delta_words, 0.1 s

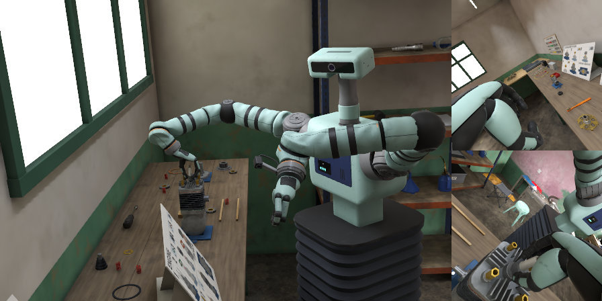R -179 644 1883, 0 100 1, 100 0 -8, 15, tips 13 25 104, 20 54 106, 6 52 105. L 70 473 1020, -31 91 -28, 0 30 96, 13, tips 14 -21 91, 14 -57 91, 6 -36 62. Base. Camera 886, -2 28 96, 100 7 0

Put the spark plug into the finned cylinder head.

R away 2 cw 27 close 14t502507498i498492498m500498499 L right 0 tipaway 0 open 1t500500500i500500500m500500500 B500500500
